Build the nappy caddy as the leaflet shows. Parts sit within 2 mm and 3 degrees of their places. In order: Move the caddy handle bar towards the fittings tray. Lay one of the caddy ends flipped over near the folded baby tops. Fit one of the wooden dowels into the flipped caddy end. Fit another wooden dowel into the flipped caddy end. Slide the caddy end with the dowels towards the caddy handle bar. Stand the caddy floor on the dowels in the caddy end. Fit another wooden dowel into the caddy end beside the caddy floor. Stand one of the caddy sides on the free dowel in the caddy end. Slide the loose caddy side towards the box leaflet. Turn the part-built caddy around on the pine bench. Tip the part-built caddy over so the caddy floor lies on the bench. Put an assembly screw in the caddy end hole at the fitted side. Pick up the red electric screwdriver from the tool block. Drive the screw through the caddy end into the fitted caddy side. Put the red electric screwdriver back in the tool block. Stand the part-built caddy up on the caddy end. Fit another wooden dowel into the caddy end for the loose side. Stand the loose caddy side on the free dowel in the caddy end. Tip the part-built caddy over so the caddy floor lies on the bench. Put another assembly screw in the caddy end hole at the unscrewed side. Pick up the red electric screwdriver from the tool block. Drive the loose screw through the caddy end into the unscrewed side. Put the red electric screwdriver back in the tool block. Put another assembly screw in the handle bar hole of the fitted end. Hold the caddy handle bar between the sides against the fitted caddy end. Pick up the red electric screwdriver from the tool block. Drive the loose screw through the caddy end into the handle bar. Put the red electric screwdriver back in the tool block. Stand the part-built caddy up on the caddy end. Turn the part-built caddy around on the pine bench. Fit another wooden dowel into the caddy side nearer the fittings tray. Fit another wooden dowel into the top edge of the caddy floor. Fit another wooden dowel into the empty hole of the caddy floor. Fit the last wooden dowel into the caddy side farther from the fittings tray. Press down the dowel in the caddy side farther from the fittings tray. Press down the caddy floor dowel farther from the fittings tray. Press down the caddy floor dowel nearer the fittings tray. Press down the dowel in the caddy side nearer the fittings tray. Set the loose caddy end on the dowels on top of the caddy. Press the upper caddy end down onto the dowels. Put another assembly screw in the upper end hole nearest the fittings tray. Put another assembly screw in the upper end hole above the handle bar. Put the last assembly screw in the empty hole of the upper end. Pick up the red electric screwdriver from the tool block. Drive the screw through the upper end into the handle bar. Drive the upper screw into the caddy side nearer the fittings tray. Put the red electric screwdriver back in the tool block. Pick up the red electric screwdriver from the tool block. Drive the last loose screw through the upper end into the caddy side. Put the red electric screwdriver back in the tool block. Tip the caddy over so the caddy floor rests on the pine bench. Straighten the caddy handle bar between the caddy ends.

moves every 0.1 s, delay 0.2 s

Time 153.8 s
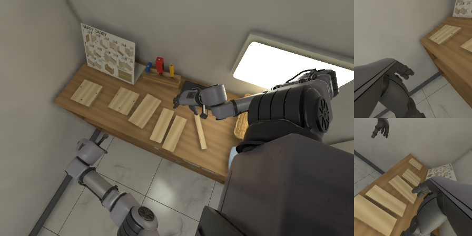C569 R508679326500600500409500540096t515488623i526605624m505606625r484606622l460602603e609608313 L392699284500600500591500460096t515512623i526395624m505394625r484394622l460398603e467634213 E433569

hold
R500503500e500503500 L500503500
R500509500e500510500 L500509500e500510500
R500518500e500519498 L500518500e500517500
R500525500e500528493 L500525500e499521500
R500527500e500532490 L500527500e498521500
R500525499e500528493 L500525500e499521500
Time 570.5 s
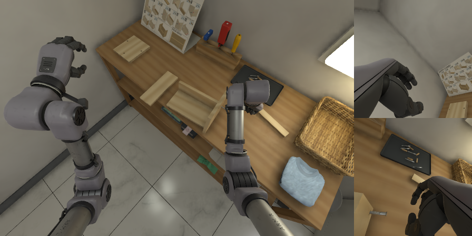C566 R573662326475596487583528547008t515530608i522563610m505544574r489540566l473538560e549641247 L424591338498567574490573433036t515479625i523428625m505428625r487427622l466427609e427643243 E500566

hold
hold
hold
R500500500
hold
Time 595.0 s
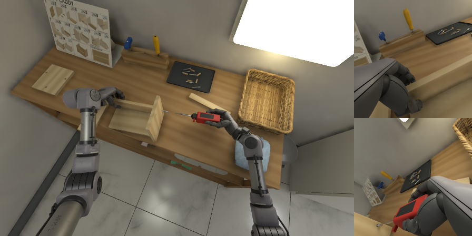C566 R534668321403516519522518596035t515520624i523571625m505571625r487570621l468564609e568652206 L425674347527596493477500403026t515473625i522431625m505432625r487432622l467431609e420638248 E500566

Lt500495500i500504500m500505500r500505500l501505500
Lt500495500i500504500m500505500r500505500l501505500
Lt500495500i500504500m500505500r500505500l501505500
Lt500499500i500505500m500501500r500506500l501505500
Li500505500m500500499r500500499l501505500
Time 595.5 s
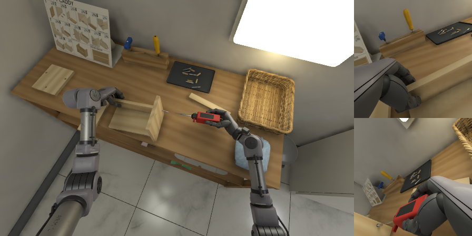C566 R534668321403516519522518596035t515520624i523571625m505571625r487570621l468564609e568652206 L425674347527596493477500403014t515467625i522437625m505439626r488439622l469439609e420638248 E500566

Li500505500l501505500
Lt501486496i500504499m500504499r500503499l500502500
Lt504468487i499513494m500509497r500503499
Lt507454474i498522489m500513494r500505498
Lt508452470i498525487m500514493r501507497
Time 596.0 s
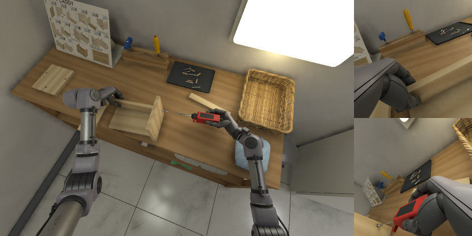C566 R534668321403516519522518596035t515520624i523571625m505571625r487570621l468564609e568652206 L425673347527596493477500403011t515466625i522440626m505440625r488440622l470445609e420638248 E500566

Lt508454471m500515493
hold
hold
hold
hold
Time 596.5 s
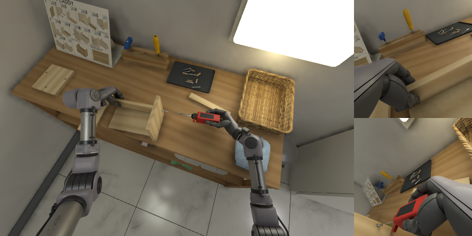C566 R534668321403516519522518596035t515520624i523571625m505571625r487570621l468564609e568652206 L425674347527596493477500403008t514464624i522441625m505440625r488440621l470445609e420639248 E500566

R495501499501501502500
R490503498501502503500
R488504498500502503500
R490503499500502502500
hold
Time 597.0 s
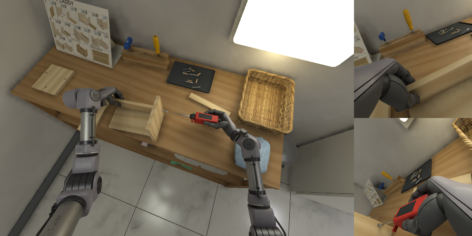C566 R531669321403514521524518595035t515520624i523571625m505571625r487570621l468564609e565653205 L425674347527596493476500403008t514464624i522440625m505440625r488440621l470445609e420638248 E500566

R498500500501500501500
hold
hold
hold
hold
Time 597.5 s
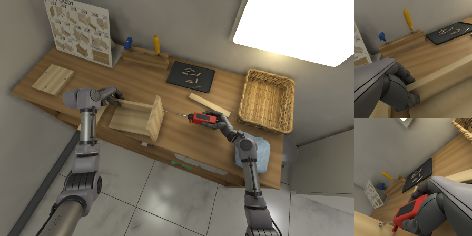C566 R530669321403512522524517595035t515520624i523571625m505571625r487570621l468564609e564653205 L425674347527596493477500403008t514464624i522441625m505440625r488440621l470445609e420639248 E500566

R498500501
R496500501m500483494r500494499
R494500502
R495499502
hold
Lt509455472m500516492
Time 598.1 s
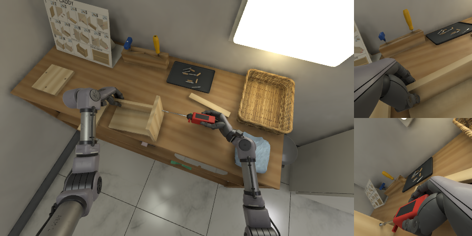C566 R528669321403512522524517595035t515520624i523571625m505571625r487571622l468564609e562653205 L425674347527596493477500403008t514464624i522440625m505440625r488440621l470445609e420639248 E500566

R500500500
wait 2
R499499500
hold
R498499501
R498500501
R497500501
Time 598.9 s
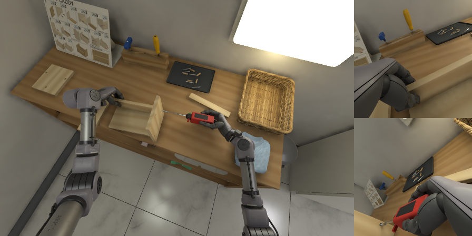C566 R528669321403512522524517595035t515520624i523571625m505571625r487571622l468564609e561653205 L425674347527596493476500403008t514464624i522441625m505440625r488440621l470445609e420638248 E500566

hold
R498501501
R498501501
R498500500
R498499499
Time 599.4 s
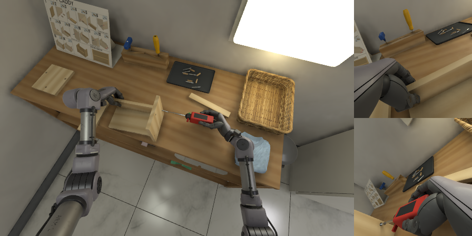C566 R527670322403512522524517595035t515520624i523571625m505571625r487571622l468564609e560653206 L424674347527596493477500403008t514464624i522441625m505440625r488440621l470445609e420638248 E500566

R498500500
R499500502
R499499502
Lt509456473
R498499500
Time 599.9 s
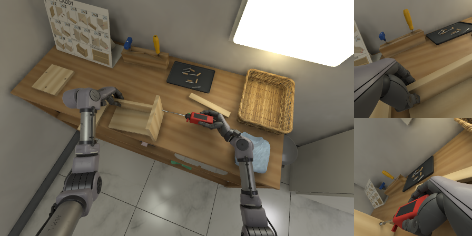C566 R527670322403512522524517595035t515520624i523571625m505571625r487571622l468564609e560653206 L424674347527596493477500403008t514464624i522441625m505440625r488440621l470445609e420638248 E500566

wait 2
R497500500
R496500501
R495499501
R494499502
hold
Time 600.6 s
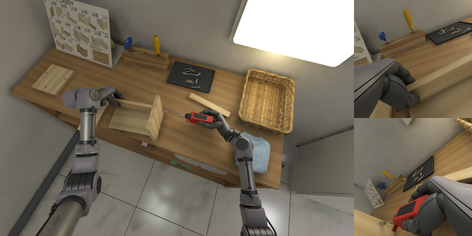C566 R526670322403512522524517595035t515520624i523571625m505571625r487571622l468564609e559653206 L424674347527596493477500403009t514464624i522441625m505440625r488440621l470445609e419638249 E500566

R495500501
R495499501
R495498502
R495497502499499500500
R495496502499498499500
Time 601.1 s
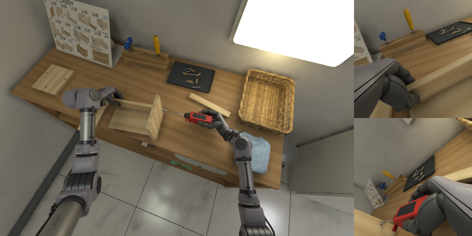C566 R525670322403512523525517595035t514520624i523570625m505571625r487571622l468564609e558654206 L424674347527596493477500403008t514464624i522440625m505440625r488440621l470445609e419638249 E500566

R494496503
R494496503499498500500
R494497502
R494497502 Lt509456474m500517491r501508497
R493499501
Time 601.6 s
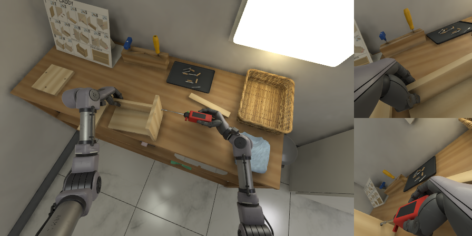C566 R525668323403514521523517596035t513520624i523570625m505571625r487572622l468564609e558653207 L424674347526596493477499403008t514464624i522440625m505440625r488440621l470445609e419638249 E500566

Rt511549478r500492498
hold
R494499501
R494499501r500493498
hold
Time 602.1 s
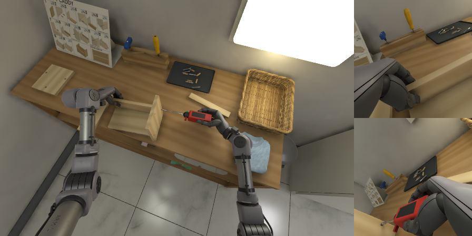C566 R524668323403514521523517596035t513520624i522569625m505571625r487572622l468564609e557654208 L424674347526596493477499403008t514464624i522441625m505440625r488440621l470445609e419638249 E500566

hold
Rt511549478r499494499
hold
hold
hold
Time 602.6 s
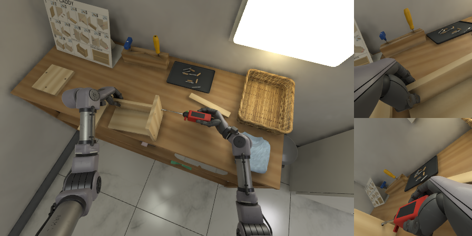C566 R524668323403514521523517596035t513520624i522569625m505571625r487572621l468564609e557654208 L424674347526596493477499403008t514464624i522441625m505440625r488440621l470445609e419638249 E500566

Rt512549478r499493499
Rt513549477r499493499
Rr499493499
Rr499493498
Rr499493498
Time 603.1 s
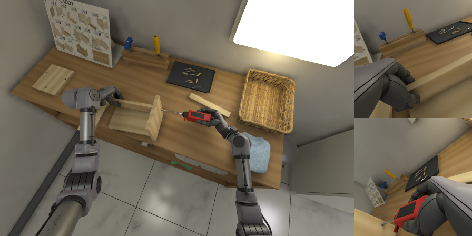C566 R523668324403514521523516596035t513520624i522569625m505571625r487572622l468564609e557654208 L424674347527596493477499403008t515464624i522441625m505440625r488440621l470445609e420638249 E500566

Rt513549477r499493498
Rr499494499
Rr499494499
Rt514550477r499494499
Rr499494499
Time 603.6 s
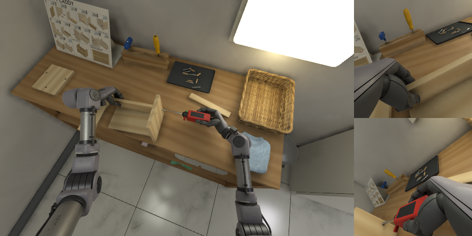C566 R523668324403514521523516596035t513520624i522569625m505571625r487572621l468564609e556654208 L424674347527596493476499403008t515464624i522440625m505440625r488440621l470445609e420638249 E500566

Rr499494499
Rr499494499
Rr499494499
Rr499494499
Rr499494499 L501500500501499500500
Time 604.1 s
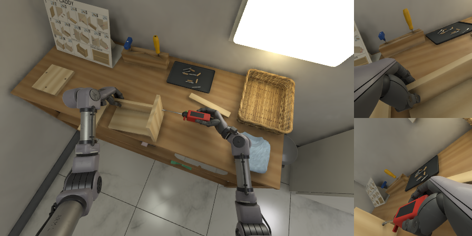C566 R523668323403514521523516596035t516520625i522570625m505570625r487571621l468564609e556654208 L424673347527596493476499403008t515464624i522440625m505440625r488440621l470445609e420638249 E500566

Rr499495499 L500500500504499499500
Rr499494499 L500500500507500498500
Rr499494499 L500500499510500498500t509457475i498526487r501509496
Rr499494499 L500500499512499497500
Rr499494499 L501500499513499497500
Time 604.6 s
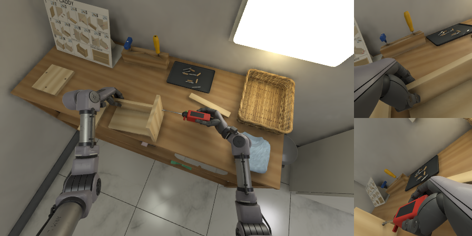C566 R523668323403514520523516596035t516519625i522569625m505570625r487571621l468564609e556654208 L424674347529596498476505403008t515464624i522440625m505440625r488440621l470445609e418640245 E500566

Rr499494499 L501500500513499497500
Rr499494499 L501500500512499497500
Rr499494499 L501500501511499497500t507458476i498528486m500518490
R500500501497500501500r499494499 L501500501510499498500
Rr499494499 L501500501508499498500t507460477m500519489
